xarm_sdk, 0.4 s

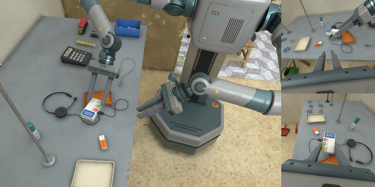R 565 -467 73, 70 -4 -71, -8 -100 -2, 55. L 584 -264 98, 28 -74 -62, -94 -35 0, 24. Camera 1069 -171 772, -65 -13 -75, -26 96 6
right.set_servo_cartesian([565.4, -467.3, 72.8, -178.3, -44.6, -5.7])
right.set_gripper_position(368)
left.set_servo_cartesian([583.6, -264.5, 97.6, -179.6, -51.9, -70.0])
left.set_gripper_position(158)

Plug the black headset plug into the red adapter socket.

right.set_servo_cartesian([543.3, -464.2, 74.1, -176.5, -45.2, -27.2])
right.set_gripper_position(302)
left.set_servo_cartesian([583.6, -264.4, 97.5, -179.7, -51.9, -70.0])
